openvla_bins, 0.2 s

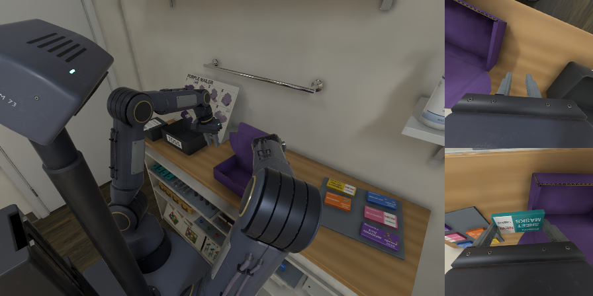R 189 125 768, 30 56 77, -75 -35 55, 99. L -41 -21 977, 22 77 59, -86 -14 50, 30. Base. Camera 1433, -3 -82 -58

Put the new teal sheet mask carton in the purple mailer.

103 113 151 129 136 136 206 126 127 129 126 127 129 69 128 128 128
